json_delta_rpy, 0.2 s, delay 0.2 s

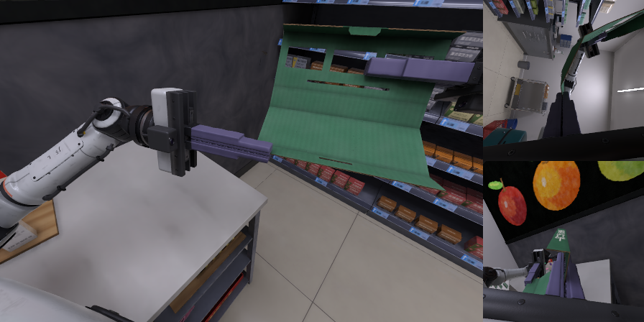R 509 -64 429, 0 100 0, 87 0 -49, 1. L 356 68 349, -1 -100 0, 30 0 96, 0. Base. Head 19 42. Camera 149 27 518, 70 24 -67, 33 -95 0

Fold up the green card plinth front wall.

{"right": {"position": {"x": -7.1, "y": 0.7, "z": 1.3}, "rotation": {"roll": -0.1, "pitch": -9.8, "yaw": 0.1}, "grip": 0.00}, "left": {"position": {"x": 6.4, "y": -0.9, "z": -1.8}, "rotation": {"roll": 0.1, "pitch": 12.0, "yaw": 0.1}}}
